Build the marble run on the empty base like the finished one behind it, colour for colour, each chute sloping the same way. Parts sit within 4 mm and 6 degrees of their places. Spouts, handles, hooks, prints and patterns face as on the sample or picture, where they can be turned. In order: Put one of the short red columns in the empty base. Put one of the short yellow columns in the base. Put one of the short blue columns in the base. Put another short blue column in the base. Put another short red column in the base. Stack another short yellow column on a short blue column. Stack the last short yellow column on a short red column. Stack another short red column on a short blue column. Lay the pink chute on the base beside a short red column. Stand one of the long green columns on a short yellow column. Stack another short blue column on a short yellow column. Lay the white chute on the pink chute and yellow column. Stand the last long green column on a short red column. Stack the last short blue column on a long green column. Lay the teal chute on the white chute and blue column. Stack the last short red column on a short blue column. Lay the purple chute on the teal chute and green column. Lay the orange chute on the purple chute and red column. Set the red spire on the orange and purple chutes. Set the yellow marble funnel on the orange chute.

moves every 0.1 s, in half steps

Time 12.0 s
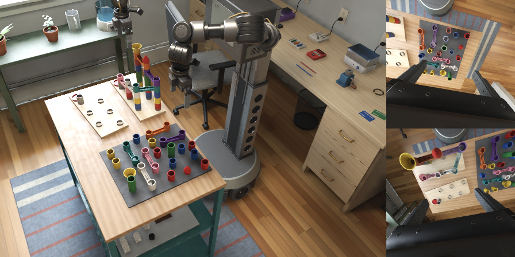C546 R423733623499600499550500413110e451660677 L491741529499600499549499413110e548663530

B500500526
R496502492 L499502494 B500500537
B500500547
R499500492 B500500556
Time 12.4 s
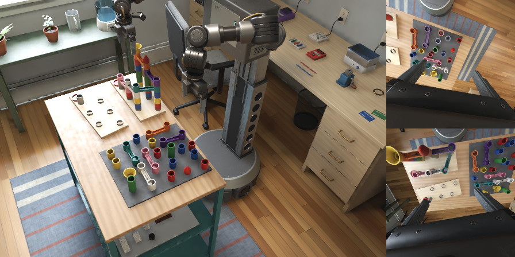C546 R429733607499600499560500420110e451661665 L508741521500600499559499419110e562663529

L501502496 B500500563
R497502494 L500502497 B500500569
B500500575
R498502494 L497502497 B500500580
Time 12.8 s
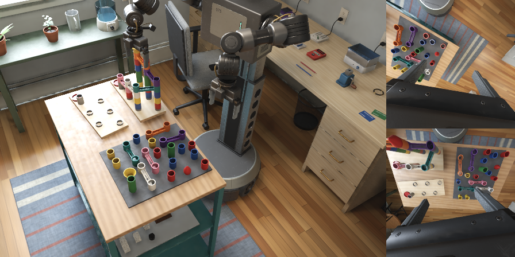C546 R444733580499600499575500433110e454661642 L539741512500600499574500433110e590663530

B500500583
B500500585
B502500588
B502500587
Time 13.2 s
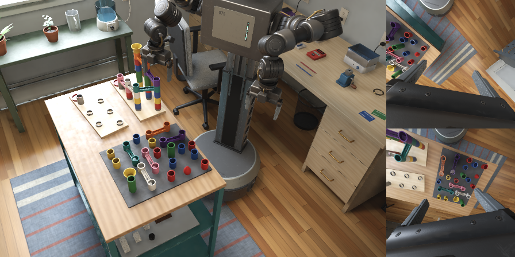C546 R470732552499600499588500453110e463661616 L578741510500600499588500453110e622663539

B500500582
B499500577
B499500572
R475492534 B499500565
